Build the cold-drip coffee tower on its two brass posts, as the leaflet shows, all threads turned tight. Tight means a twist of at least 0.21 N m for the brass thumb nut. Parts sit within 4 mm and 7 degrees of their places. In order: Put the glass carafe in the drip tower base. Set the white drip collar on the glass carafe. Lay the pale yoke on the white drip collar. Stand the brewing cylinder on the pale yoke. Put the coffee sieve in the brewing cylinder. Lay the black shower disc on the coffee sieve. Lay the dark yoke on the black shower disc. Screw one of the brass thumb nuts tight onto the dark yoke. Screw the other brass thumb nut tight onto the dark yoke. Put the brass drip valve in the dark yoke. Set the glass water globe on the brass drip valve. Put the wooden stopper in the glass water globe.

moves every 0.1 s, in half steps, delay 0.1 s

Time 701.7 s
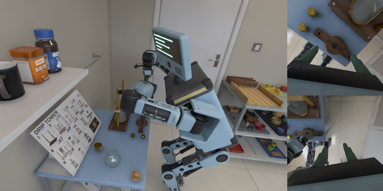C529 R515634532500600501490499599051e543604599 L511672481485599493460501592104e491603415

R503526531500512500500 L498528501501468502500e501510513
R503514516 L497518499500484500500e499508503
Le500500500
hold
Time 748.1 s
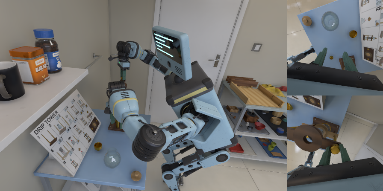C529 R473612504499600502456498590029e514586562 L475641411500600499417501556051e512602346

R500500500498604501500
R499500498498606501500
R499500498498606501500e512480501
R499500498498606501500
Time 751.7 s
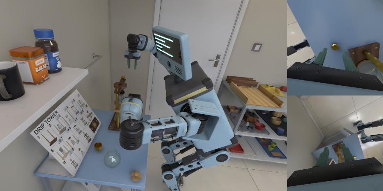C529 R486604541500600501595500470041e540579587 L495675444500600498417501556051e496614368

hold
hold
L499502498
L499512498
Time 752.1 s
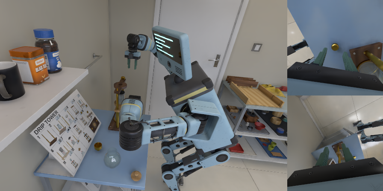C529 R486604541500600501595500470041e540579587 L495677445499600498417500556051e496615369

L500524500
L498534501
L500540500
L500538500
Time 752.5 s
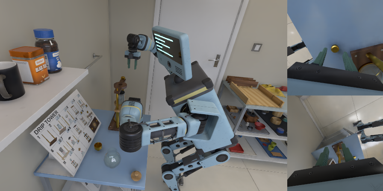C529 R486604541500600501595500470041e540579587 L495681444499600498417500556051e496618369

L500532500
L500522500e500506500
L500512500
hold
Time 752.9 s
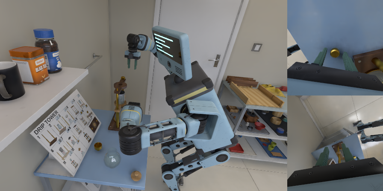C529 R486604541500600501595500470041e540579587 L495688444499600498418501557051e496622369

L500502500
L500500500502500499462
hold
L500500500500500500500
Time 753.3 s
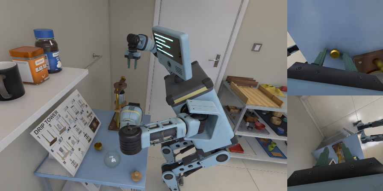C529 R486604541500600501595500470041e540579587 L495690444500600499418500557046e496622369

hold
hold
hold
L499476498
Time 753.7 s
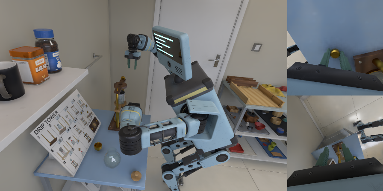C529 R486604541500600501595500470041e540579587 L495689444500600499418500557029e496622369

L497448497
L493422494
L490404492e506444493
L487396490500496500500e508440490
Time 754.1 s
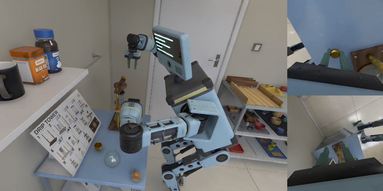C529 R486604541500600501595500470041e540579587 L494679444500600499417500556029e496617367

L486396489500490500500e511442491
L484398488498484501500
L482396488498480501500
L481396493500478500500
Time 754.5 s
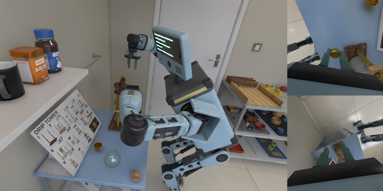C529 R486604541500600501595500470041e540579587 L491656441499600499414500550029e498604365

L479396496500476500500
L475398503500476500500
L471400509500478500500e507446525
L466404517500478500500e506444537
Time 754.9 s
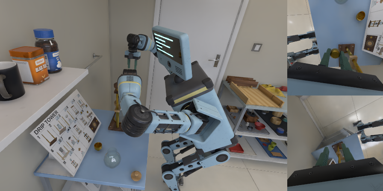C529 R486604541500600501595500470041e540579587 L486633440499600499406500534029e501593367

L462406528500476500500
L458412539500476500500
L454424549498478501500
L453448561499484503500
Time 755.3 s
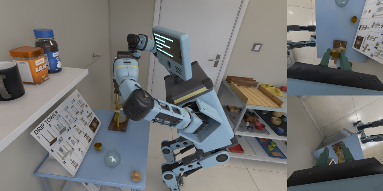C529 R486604541500600501595500470041e540579587 L478612446500600499401500516029e501582378

L457474565501490502500
L467502554501494502500
L479520536
L489518516
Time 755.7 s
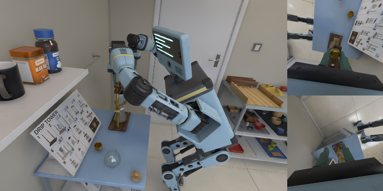C529 R486604541500600501595500470041e540579587 L469605459500600499400500507029e500578395

hold
hold
hold
hold
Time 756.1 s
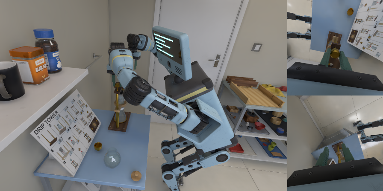C529 R486604541500600501595500470041e540579587 L468607461499600499400499507029e499579396

L500504500
L500510500
L500510500
L500510500
